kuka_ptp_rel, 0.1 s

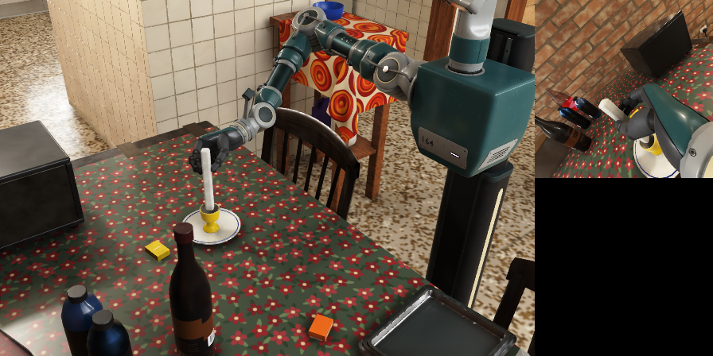R joints 31 98 -61 119 122 21 44, 516 -325 183, 62 74 -27, 76 -64 -1, 14, tips 15 32 124, 24 62 125, 6 62 125, -10 43 56, -22 42 51. Torso joints 628. Camera 1032 652 856, -49 -69 -54, -82 58 0

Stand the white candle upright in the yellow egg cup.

PTP_REL {A1 -0.10, A2 -0.25, A3 -0.26, A4 -0.18, A5 -0.52, A6 0.25, A7 0.27}
GRIP(0.0)
